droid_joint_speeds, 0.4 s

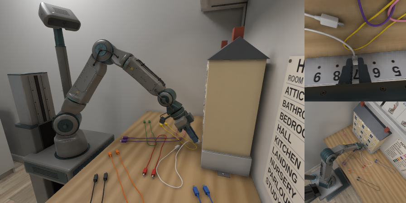R joints -36 28 -29 106 21 15 -5, 660 115 925, 58 0 -82, 0 100 0, 11. Torso joints 435. Base. Camera 680 -521 1268, -31 91 -26, 95 32 -2

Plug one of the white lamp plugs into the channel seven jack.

[0.07, 0.09, 0.04, -0.15, 0.02, 0.06, -0.01, 1.00, 0.000, 0.000, 0.000, 0.000]
